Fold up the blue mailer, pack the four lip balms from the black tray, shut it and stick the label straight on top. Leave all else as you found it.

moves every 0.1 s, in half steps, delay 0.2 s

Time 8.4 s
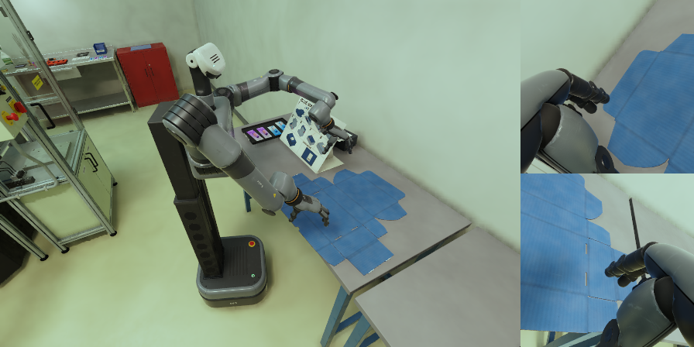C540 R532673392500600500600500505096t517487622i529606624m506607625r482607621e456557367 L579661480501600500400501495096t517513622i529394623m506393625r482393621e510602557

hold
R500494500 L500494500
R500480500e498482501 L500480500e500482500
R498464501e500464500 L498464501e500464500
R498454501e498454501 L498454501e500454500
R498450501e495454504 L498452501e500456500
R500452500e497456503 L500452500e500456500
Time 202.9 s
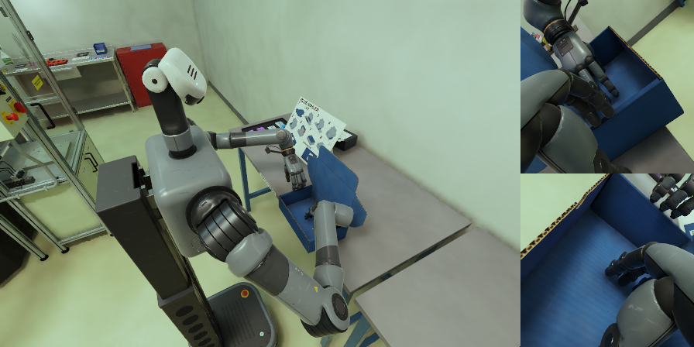C540 R546708409501600503467498594096t517492622i529606623m506607625r482607621e526647304 L526689458505599489464512592060t517492623i527416625m506415624r484415621e430643484

hold
hold
L502526501i500501500m500496503
Li500504500m500495503
Lm500494504
Li500503500
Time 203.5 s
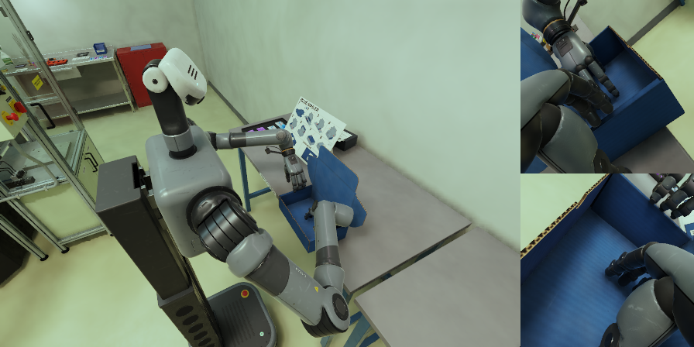C540 R546708409501600503467498594096t518492622i529606623m506608624r482607621e526647304 L526690457506599490464512592062t517492623i527411625m506417623r484415621e430643484

Lm500494504
Lm500493504
Rm500495502
hold
Lm500492503
R501520498
hold
Lm500492503
Lm500491503
L502530501
Rm500495501 L502534501
L502538501
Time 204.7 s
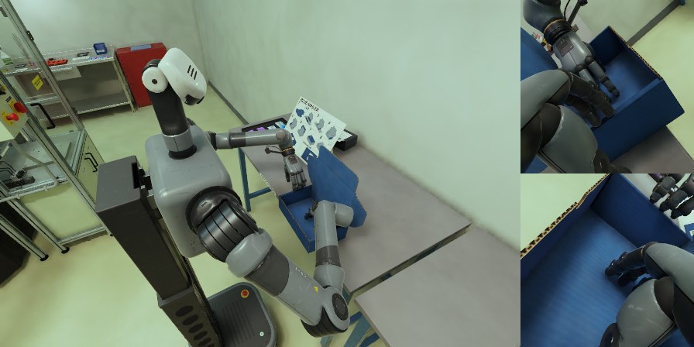C540 R546708409501600503467498594096t518492622i529606623m506607625r482607621e526647304 L526689458506599490464512592060t517492623i527415625m506416624r484415621e430643484

L502542501m500491504
L502542501
Lm500490505
L504542501
hold
Rm500495502
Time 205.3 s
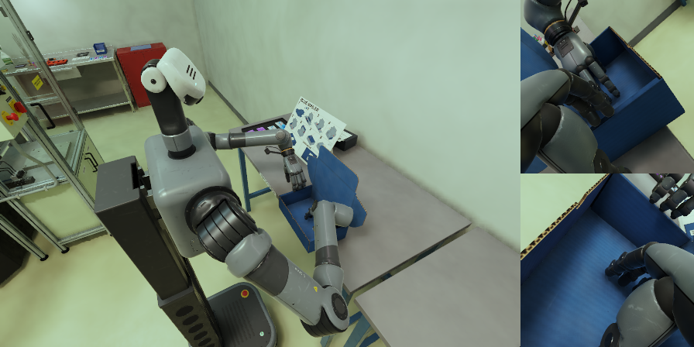C540 R546708409501600503467498594096t518492622i529606623m506607624r482607621e526647304 L526690458507599489464513592060t517492623i527415625m506416623r484415621e430644483

Lm500489505
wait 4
L502542501
hold
hold
hold
Li500499499
hold
hold
hold
Rt501501500 Li500500501
hold
hold
Rm500494501 Li500501500
hold
Rt500501501
hold
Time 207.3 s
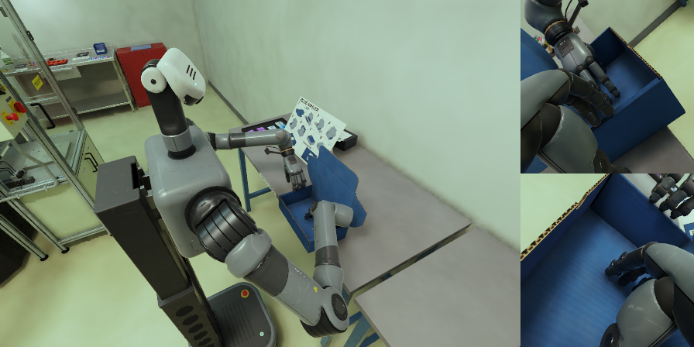C540 R546708409501600503467498594096t518492622i529606623m506607624r482607621e526648304 L526690458507599488464514592060t517492623i527415625m506416623r484415621e430644483

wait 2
Li500501500
hold
Rt501500499 L502532501
Rm500495502 L502514501
Rt501501500 L504496501
L504480499
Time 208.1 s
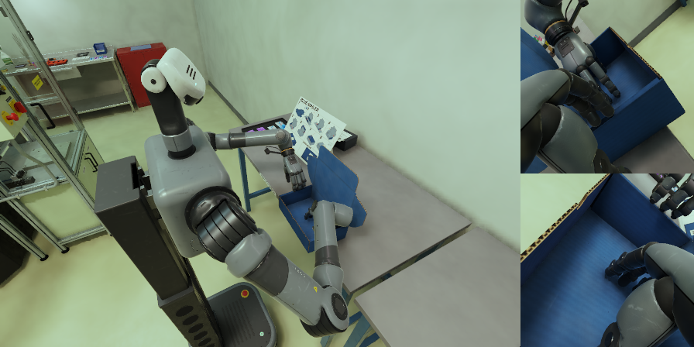C540 R546708409501600503467498594096t517492622i529606623m506606624r482607621e526648304 L526690458507599489464513592060t517492623i527415625m506416624r484415621e430644483

Rt500501501m500496502 L504472499m500499499
Lm500506498
L502498501i500499500m500508497
Rm500496502
Lm500503498
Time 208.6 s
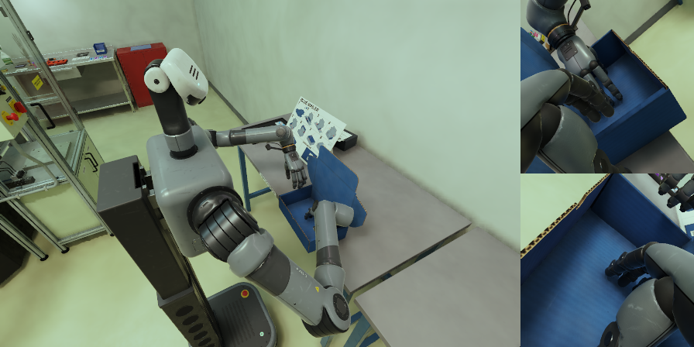C540 R546708409500600503467498594096t518492622i529606623m506606625r482607621e526647304 L526685458504600492463509593063t517492623i527416625m506409627r484415621e430642485

Rt499501500m500497501
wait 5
Rm500498502
hold
hold
Rt498501500m500498501
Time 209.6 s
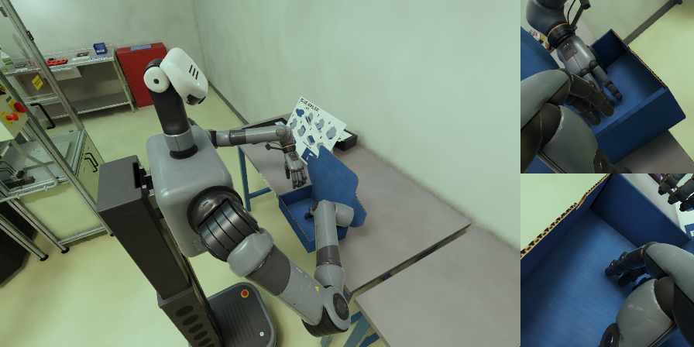C540 R546708409500600503467497594096t518491622i529606623m506606625r482607621e526647304 L525685458503600492463509593061t517492623i527415625m506415624r484415621e430642485

hold
hold
hold
hold
Rm500499501
hold
hold
hold
hold
hold
hold
hold
Rm500499501
hold
hold
hold
hold
hold
Rm500500501
hold
hold
hold
hold
hold
hold
hold
hold
hold
hold
hold
hold
hold
hold
hold
hold
Rm500501501
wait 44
R509496504e513490509 L505478505485492500500t500503500i500497500m500497500r500496500
R515476510495502497500 L507452509470484498500r500497500
R503474518496512493500t500497500 L507444510466482497500t500507500i501493500m500493500r499492500
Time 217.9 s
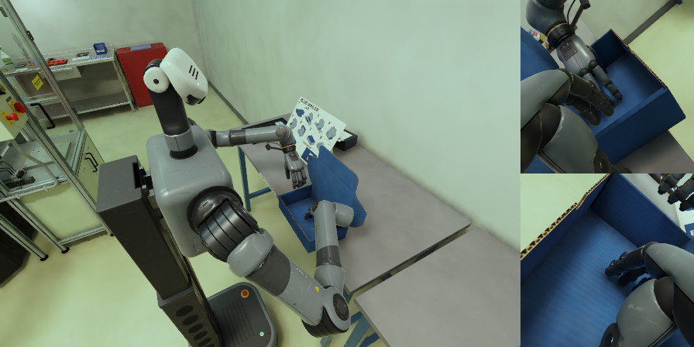C540 R546708409500600502467498594096t517492622i529606623m506607625r482607621e526647304 L526684457503599491463510592061t517492623i527415625m506415624r484415621e430642485

R480488516497524490500t501495500m500499500 L503444510466482499500t500502500i500498500m500498500r500498500
R466496514501530489500m500499499 L501446510466482499500t500506500i501494500m500494500r499494500
R468496513502532487500 L503450512466482497500t500502500i500498500m500498500r500498500e489502497
R471498515502532487500 L507456517466482499500t500506500i501494500m500494500r499494500
R471500516501532489500 L508460523466482499500t500502500i500498500m500498500r500498500
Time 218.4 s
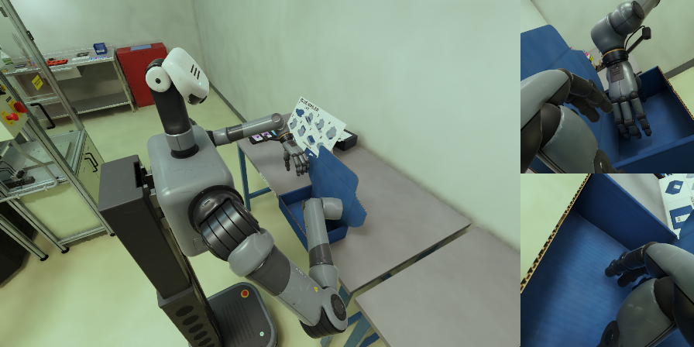C540 R544704413507600500485501599096t517488622i529606623m506607625r482607621e524649304 L527669460509592461448538577075t517499623i528408625m506408624r483408621e427642484

R471500516501530489500 L509462524466482499500t500505500i500496500m500495500r500495500
R473500514501528489500 L509462524466482499500t500502500i500498500m500498500r500498500
R481510507500518494500 L508460521466482499500t500504500i500496500m500496500r500496500
R492520502 L508460521466482499500i500498500
R500526500 L508460521467482501500t500503500i500497500m500496500r500497500
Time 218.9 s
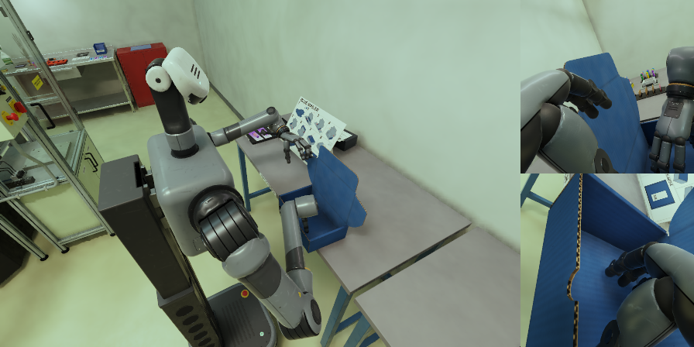C540 R536704417516599498513500599096t517487622i529606623m506607624r482607621e512659305 L530656465519574436437559550086t516504623i528402625m506402624r483402621e425645482

R502524499 L512462520467482501500r500498500
R500514500 L520466519471484500500t500502500i500498500r500498500
L535472519477486498500m500499500r500498500
R499508498 L568486518487492499500
R499508498498500501500 L591498512496498499500
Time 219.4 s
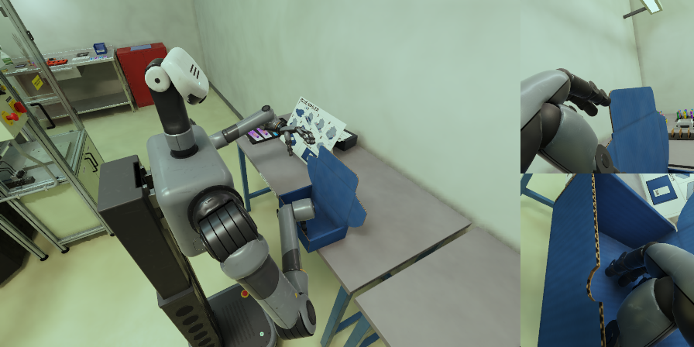C540 R536708417517598498514499599096t517487622i529606623m506607624r482607621e509661306 L534645470531553421431570520094t516509623i529398625m506398624r483398621e424648479

L571506488e559492502
L539510462
L520510453
Rm500500501 L515508452
Ri500498501 L520510453
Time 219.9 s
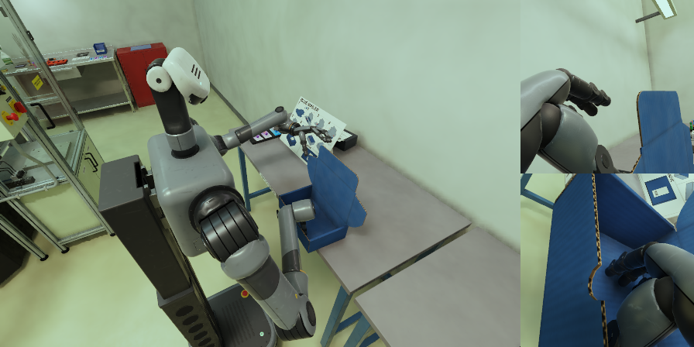C540 R536708417517598499514498599096t517487622i529606623m506607624r482607621e509661306 L551645466532550419431571516094t516509623i529398625m506398624r482397621e438648479

Ri500496501 L520510455
Ri500496501 L513506471
Ri500495501
Ri499494502
Ri499492502
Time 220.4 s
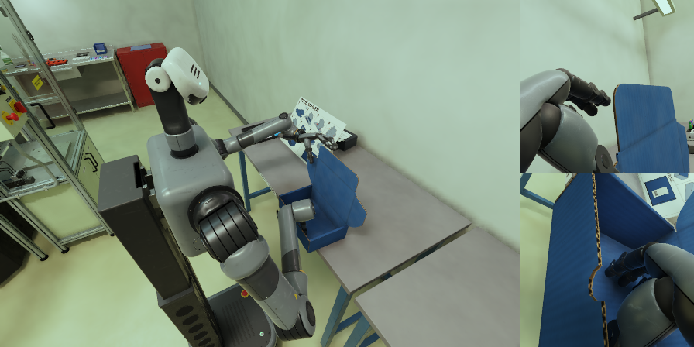C540 R536708417518598499514498599096t517487622i529605623m506607625r482607621e509661306 L554647456532550420431571516094t516509623i529398625m506398624r482397621e439651476

R501508498i499491503
hold
Ri499491502m500500499 L500498500
Ri499491502 L499498498
Ri499491502
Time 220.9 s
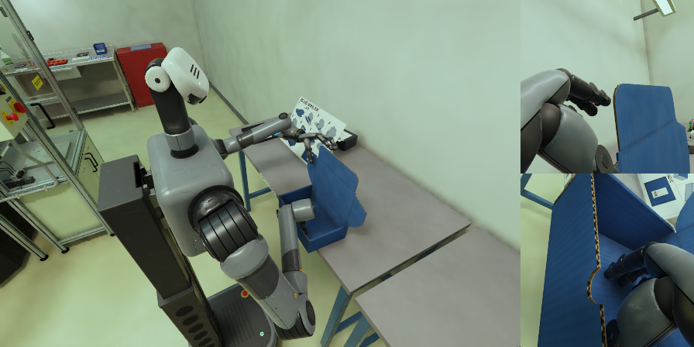C540 R536708417517598499514498599096t517487622i529603625m506607625r482607621e509661306 L554647456533550420431571516094t516509623i529398625m506398624r482397621e439651476

Ri499491502
Ri499490502
L502500499
Ri499490502 L499500496502502493500t501499500i500502500m500501500r500502500
Ri499490502 L494502493507506479500
Ri499490502 L493502491508508471500t500498501r500503500
L493502491510508468500t500492502i500502501m500503501
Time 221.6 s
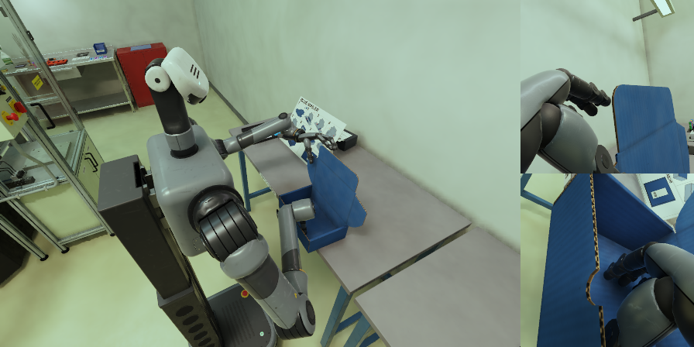C540 R536708418517598500514498599096t517487622i529601625m506607624r482607621e509661306 L554647456533550420433572517094t516508623i529399625m506398624r482398621e439651475

Ri499490502 L491504492509510466500t500497500i500502500m500503500
L491504490509510466500t500493501i500504500m500502500r500502500
L493502491510510468500t500485502i499508501m500504500r500504500e514504490
L493502491510510468500t500469500i499516501m500509500e515502494
Ri499491502 L493502491510512470500t500459497i498522501m500512500r500504500
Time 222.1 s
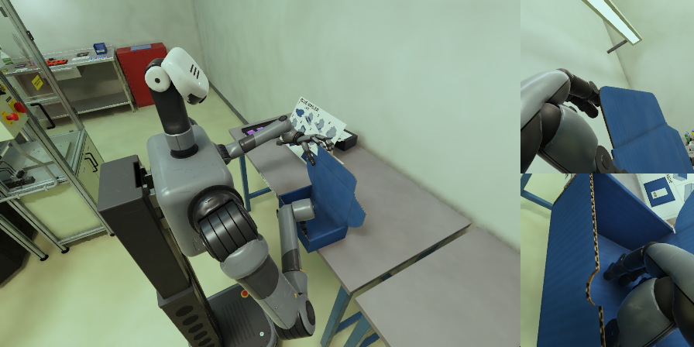C540 R536708418517598500514498599096t517487622i528600625m506607624r482607621e509661306 L552647453542545421460587528084t518503624i528403625m506401625r483401621e442655470

L493504491514516475500t500465495
L494506493517520479500t499474492i499518498m500509499r500503500
L494508493518524482500t497492496i499513498
L496512493523524485500t496502499i499510498m500503499r500502500
L496514495527520486500t494515502i500502499m500498500r500502500
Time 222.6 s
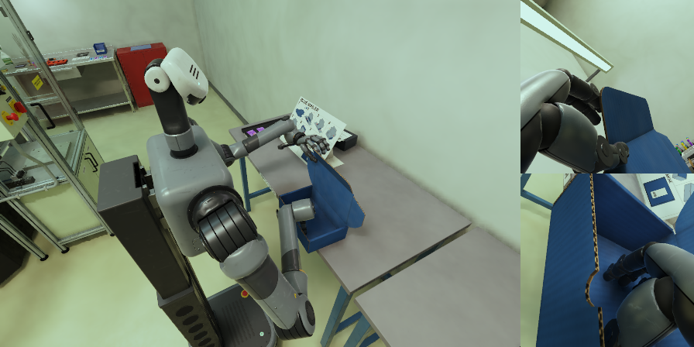C540 R536708417517598500515498599096t517487622i528600625m506607624r482607621e509661306 L549647451542543420487590541033t523465622i527416626m506414624r483406621e448654469

L495518495530516487500t494522503i500501499m500499501r501508500
L496520495533514491500t494530503i500495500m500496501r500505500
L498520494533510493500t494523502i500502500m500502501r501508500
L499518496531508493500t494521499i500501500m500499500r500501500
L498518499526504497500t493516499r500501500
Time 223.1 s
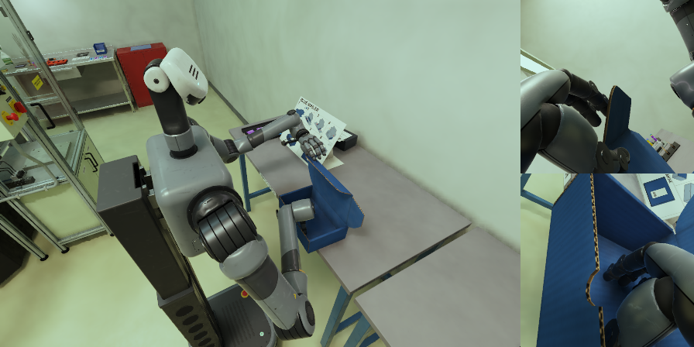C540 R536708417518598500515498599096t517487622i528599625m506607624r482607621e509661306 L546650450536557426506578562046t521478623i527415625m506416625r484413621e453649472

L499520504519498501500t492515498i500502500m500499500
Ri499492501 L500522506517494501500t494507499m500501500r500502500
L500520506516494499500t497494500i500505500m500503500r501506500
Ri499493501 L500520506516492491500t498493500
Ri499492502 L502518506517490479500t498494500
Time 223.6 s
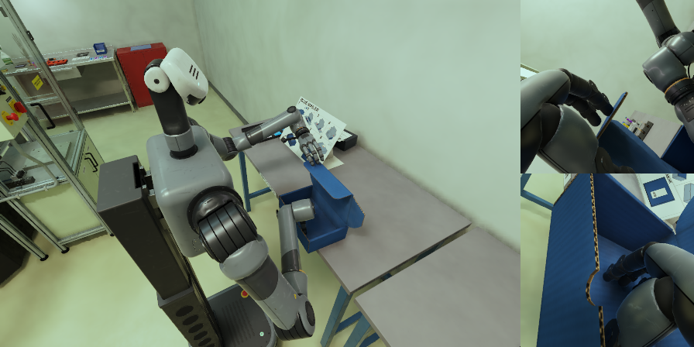C540 R536708417517598500515498599096t517487622i528599625m506607624r482607621e509661306 L545653450537569438508564577061t519492623i527414625m506415625r484415621e450648475

Ri499491502 L501518504519490472500t498497500e462514498
L502518501518490470500
L503514503514492477500
L503510503507496490500
Ri499492501
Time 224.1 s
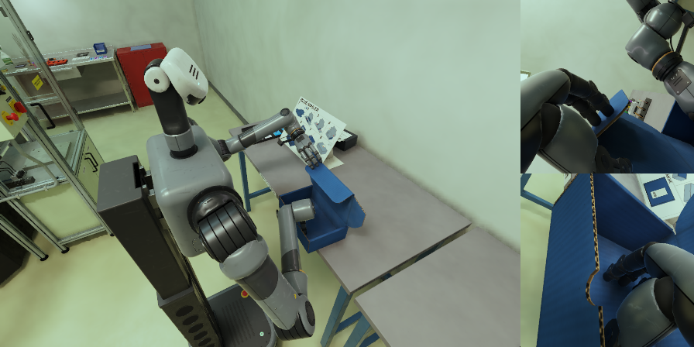C540 R536708417517598500515498599096t517487622i528599625m506607624r482607621e509661306 L546656451556568452512551585052t519484623i527416625m506415625r485421621e442652474

hold
hold
Ri499491502 L502500499496504514500t498502500
Ri499490502 L501492498489510528500t498504500i500502500m500501500r500498500
L501488496486512533500t499506500i500501500r500496500
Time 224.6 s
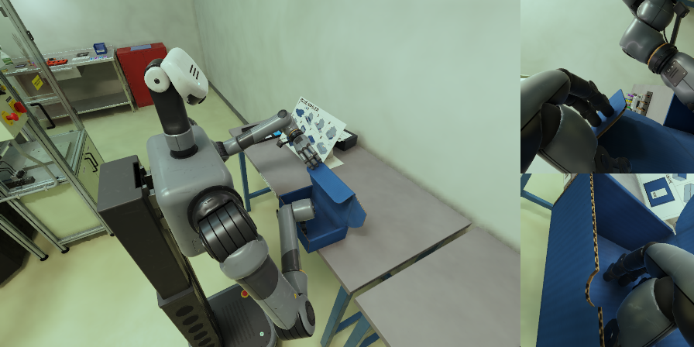C540 R536708417517598500514498599096t517487622i528599625m506607624r482607621e509661306 L545656451559566454513549586050t518483623i527416625m506416625r485421621e440653474

Ri499492501 L496484499484512532500t500506500i500500501m500499500r500495500
L471478521479514521500t500510500i501494500m500493500r499491500
Ri499492502 L450474543476514509500t500503500i500499500m500498500r500497500
Ri499490502 L457488562485502515500t500504500i500497500m500496500r500497500
Ri499491502 L475506574499492527500t500499500i500501500m500501500r500501500
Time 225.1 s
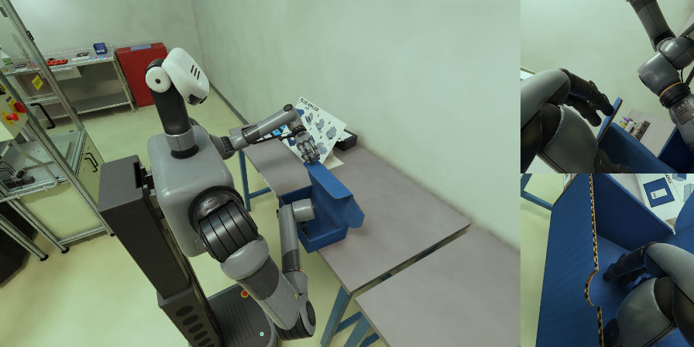C540 R536708417517599500514497599096t517487622i528599625m506607624r482607621e509661306 L540651453536568437510565576063t517492624i527412625m506414625r484413621e447648476

Ri499492501 L486512577505488534500i500501500
Ri499493501 L490514576506486536500t500498500m500502500r500502500
Ri499494501 L492514569504486536500t500497500m500501500e501464527
R502510493492500500500 L496516559504484534500t500491500i500504500m500503500
R503508495488500501500 L506516542500480531500t499500500i500502500m500501500
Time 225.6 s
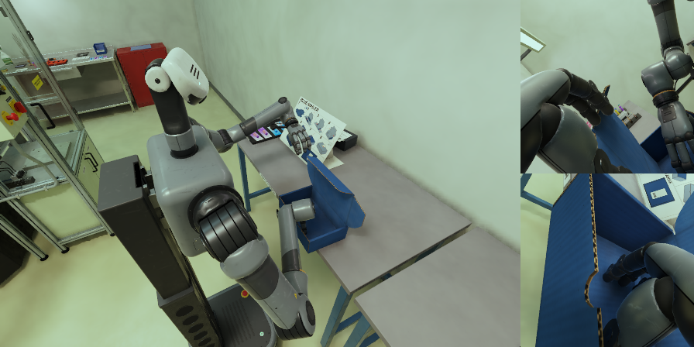C540 R536708418517599500514498599096t517487622i528598625m506607624r482607621e509661306 L534653473522576438486565575062t517492624i527413625m506414625r484414621e445642482

R503506495486500502500 L515518525496478528500t500502500
R503506495484500502500 L520518519494476529500
R503506495484500501500 L519516517494476529500
R503506495484500501500 L518516518496476528500
R503506495484502502500 L518518518496476528500
